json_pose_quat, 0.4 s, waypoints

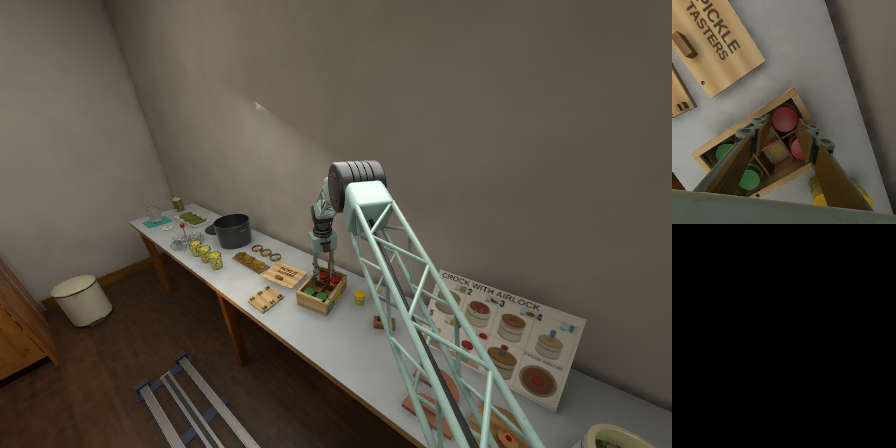R 989 272 82, 0 0 -100, 38 -92 0, 51. Base. Head 0 27. Camera 72 210 830, 89 0 -45, 0 -100 0
{"arm": {"position": [0.989, 0.272, 0.082], "rotation": [0.001, 0.981, 0.196, 0.001], "gripper": 0.051}, "base": [0.000, 0.000, 0.000], "head": [0.000, 0.466]}

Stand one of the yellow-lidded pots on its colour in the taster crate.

{"arm": {"position": [0.988, 0.270, 0.108], "gripper": 0.063}}
